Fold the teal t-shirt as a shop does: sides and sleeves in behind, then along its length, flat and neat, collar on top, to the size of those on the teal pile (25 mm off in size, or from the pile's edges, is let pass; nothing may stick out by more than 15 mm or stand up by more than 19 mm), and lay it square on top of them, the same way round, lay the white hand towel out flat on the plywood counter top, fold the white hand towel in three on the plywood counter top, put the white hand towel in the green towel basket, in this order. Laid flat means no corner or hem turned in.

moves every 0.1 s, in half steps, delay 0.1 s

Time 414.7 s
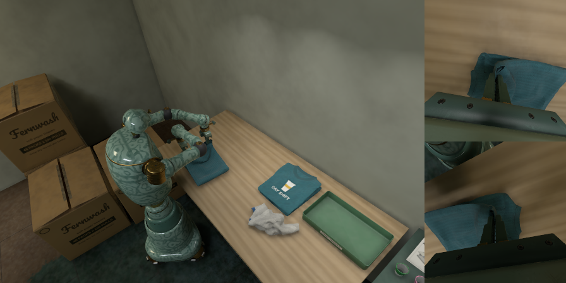C542 R400835587500600499455501590004e438774528 L443835608500600500545500410005e374776633

R483554533502502499500 L484554528
R484550528 L485550526
R486544523 L486544523
R487540519 L489540518
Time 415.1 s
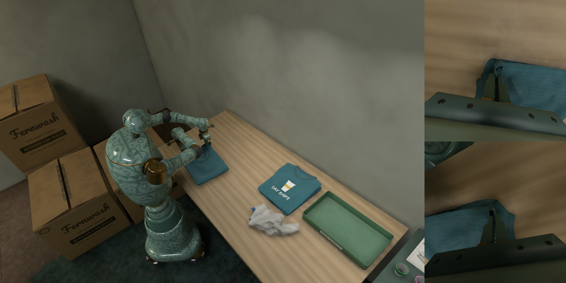C542 R396847594500600499456501590004e429782531 L439847615500600500544500410005e370782633

R492532515 L491532513
R494518508 L494516508
hold
L499500498
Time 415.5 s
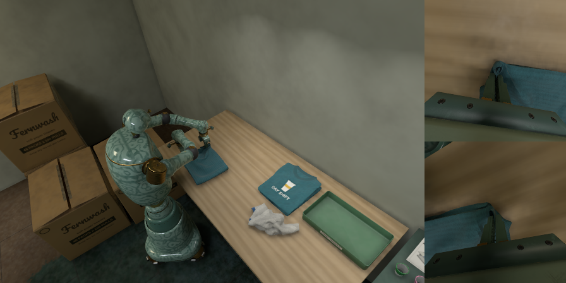C542 R395853596501600500456500590004e425785532 L438852617500600500544500410005e368784633

hold
hold
hold
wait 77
R505484490 L505484490
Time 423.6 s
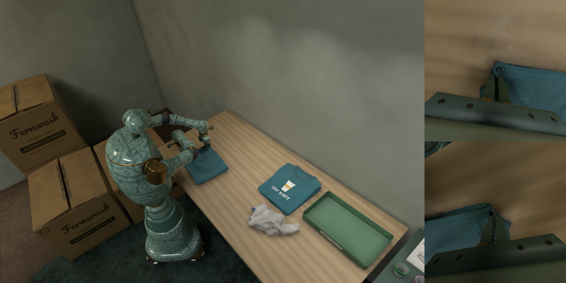C542 R395853596501600500456500590004e425785532 L438853617500600500544500410005e369784633

R511470480 L511470480
R515464472 L513464475
R515462472499500503500 L515462472
R516460470 L514458471
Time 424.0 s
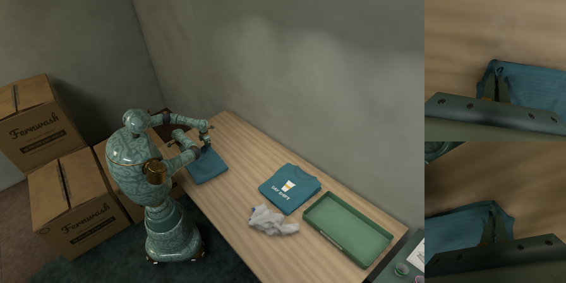C542 R397847592500600501456500590004e433781529 L440846613500600501544501410005e372781632

R517460467 L516458470498500501500
R517456467 L517454467
R518452465 L518452465
R520452462 L518452465
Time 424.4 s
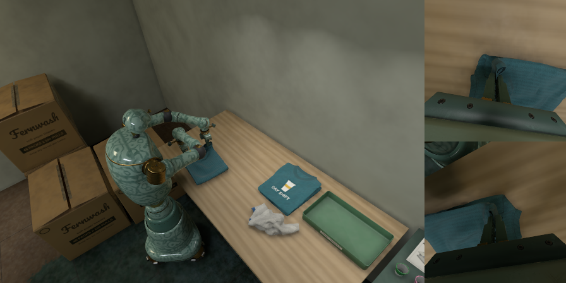C542 R401837585500600500456499590004e441774524 L444837606500600500544500410005e377776630

R519450461 L520450462
R521448460 L521446460
R523446459e534464468 L523444459
R524442455e533464465 L524442455
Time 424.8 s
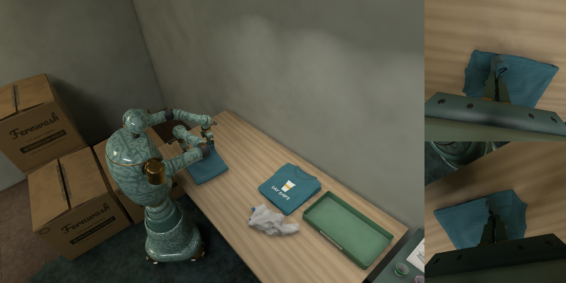C542 R406826576500600501456499590004e449766517 L448825598500600500544500410005e383769626

R526438450 L524438451
R528430443 L529428445
R531426438 L530424441499498498500
R533420437 L533420437
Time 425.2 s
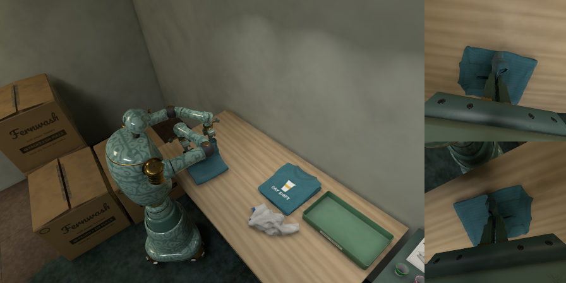C542 R412812565500600501456499590004e457754506 L454811586500600500544500410005e391759618

R532420436498498501500e525440433 L532420436
R533424437e520446431 L531424438
R531428438e513446433 L530428441
R525438446e508454439 L526438448
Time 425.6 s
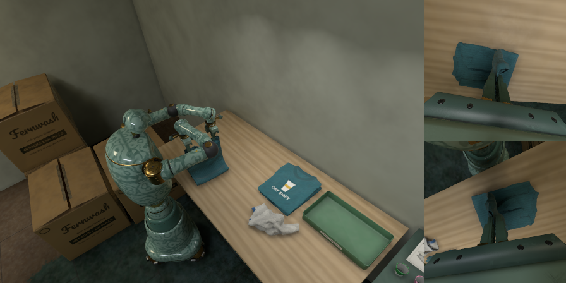C542 R419795551499600501455499589004e462742491 L461794573500600499544499410005e398748603

R522448456e503462449 L522450456
R516466470e501476464 L515468468
R511486482e500494481 L509488481
R505514490 L505514490
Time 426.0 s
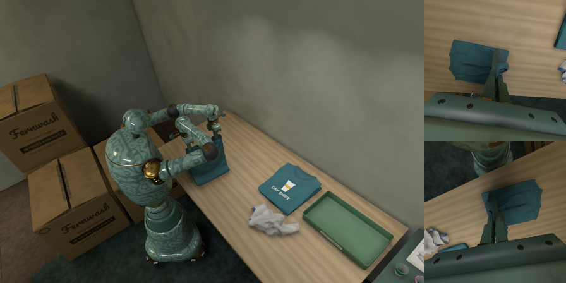C542 R423785542499600500455499590004e463737482 L466785564500600499544499410005e401743593

R503540495 L503538495
R501556496 L503556497
R501562497 L501564497
R497562503e504550507 L497562503
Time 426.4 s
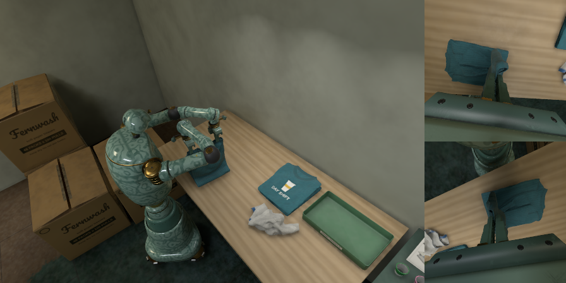C542 R424795541499600500455500590004e464745481 L467794563500600499544499410005e402750593

R491556511e501548516 L491556511
R483552526e496546535 L483554526
R477552541 L477552541e486526550
R472552553 L472550553
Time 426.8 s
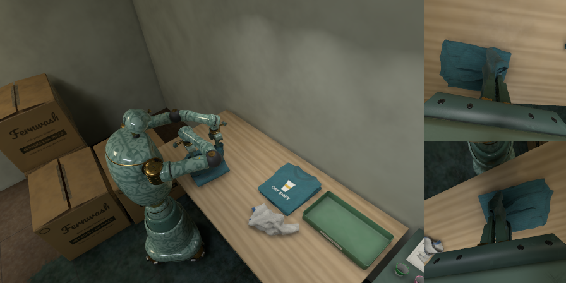C542 R422808545499600500455500590004e464756488 L464807566500600499544499410005e399757601

R468550560 L466550559
R465548561 L464550559
R466548559502502499500e471542561 L466550559
R468546554e470544553 L470548553501502502500
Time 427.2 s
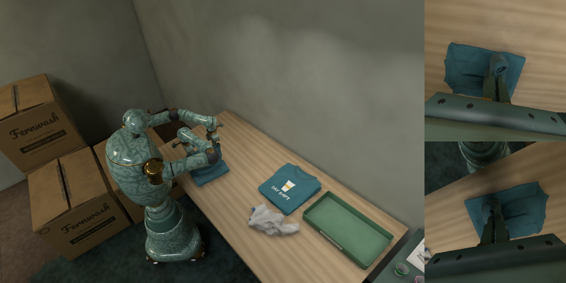C542 R415819558499600499456500590004e458764503 L457819579501600499544499410005e392765615

R472546551e469542547 L473546548
R473546548 L474546546
R473546548 L473546548
R473544548 L472544546
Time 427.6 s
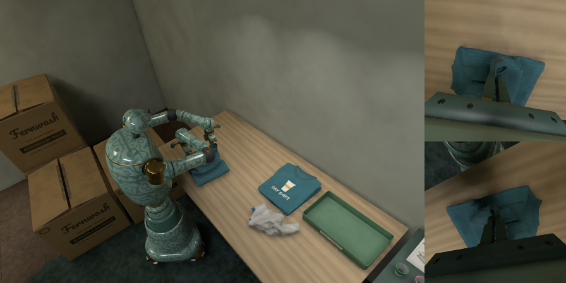C542 R409830569499600499456500590004e451773513 L452829590500600500544500410005e385771622

R474542546 L476542543
R475540541 L477540541
R478538538 L478538538
R482534535 L480534536
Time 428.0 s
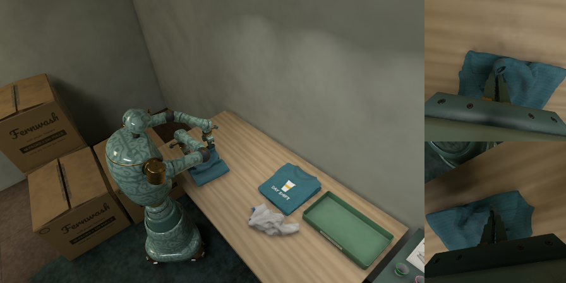C542 R404839579500600499456500590004e443779521 L446839600500600500544500410005e379777628

R483530533 L482530531
R485524528 L485524526
R488520523e474522512 L486522521
R487518519 L489520518
